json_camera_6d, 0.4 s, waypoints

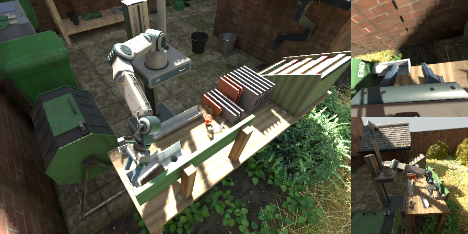R -184 230 780, -38 89 26, -57 -44 69, 60. Base. Camera 965, 1 -66 -75
{"arm": {"position": [-0.184, 0.230, 0.780], "rotation": [-0.734, -0.112, -0.670, -0.566, -0.444, 0.694], "gripper": 0.060}, "base": [0.000, 0.000, 0.000]}

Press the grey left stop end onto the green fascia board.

{"arm": {"position": [-0.179, 0.206, 0.769], "rotation": [-0.734, -0.111, -0.670, -0.566, -0.444, 0.694], "gripper": 0.060}, "base": [0.000, 0.000, 0.000]}
